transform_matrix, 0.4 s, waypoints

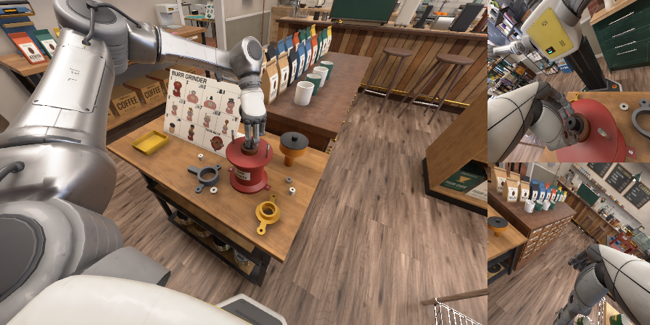R 407 -388 444, 0 0 -100, 100 0 0, 104, tips 9 -10 133, 25 112 135, 7 113 135, -11 113 131. L 542 206 198, 1 -2 -100, 81 59 0, 31, tips 15 -27 134, 26 -74 135, 7 -74 135, -11 -43 70. Base. Head 25 45. Camera 129 33 546, 64 29 -71, 42 -91 0
right matrix: -0.001 1.000 -0.003 0.407 1.000 0.001 0.001 -0.388 0.001 -0.003 -1.000 0.444; gripper: 0.104; thumb: 0.009 -0.010 0.133; index: 0.025 0.112 0.135; middle: 0.007 0.113 0.135; ring: -0.011 0.113 0.131
left matrix: -0.589 0.808 0.007 0.542 0.808 0.589 -0.015 0.206 -0.016 -0.003 -1.000 0.198; gripper: 0.031; thumb: 0.015 -0.027 0.134; index: 0.026 -0.074 0.135; middle: 0.007 -0.074 0.135; ring: -0.011 -0.043 0.070
base: 0.000 0.000 0.000
head: 0.433 0.791

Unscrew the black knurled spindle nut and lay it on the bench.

right matrix: -0.001 1.000 -0.001 0.406 1.000 0.001 0.001 -0.389 0.001 -0.001 -1.000 0.444
left matrix: 0.298 0.955 0.000 0.542 0.955 -0.298 0.002 0.205 0.002 -0.001 -1.000 0.198; gripper: 0.030; thumb: 0.015 -0.028 0.134; ring: -0.011 -0.043 0.071
